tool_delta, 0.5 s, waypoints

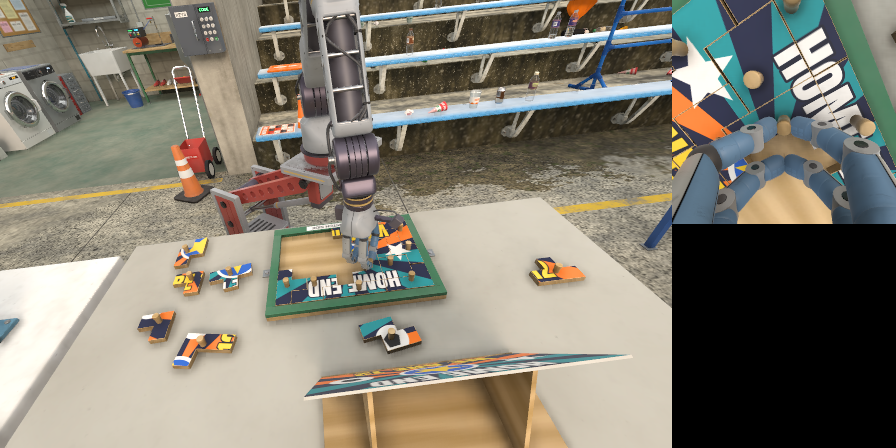R 21 488 507, 2 100 0, -40 1 -91, 8, tips 19 -12 146, 18 12 146, -18 6 144, -18 -6 144. Base. Camera 1335, -5 61 79, 100 8 0

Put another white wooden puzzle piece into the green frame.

R500500498500500500505t500497500i500503500m500502500r500498500 B500500500
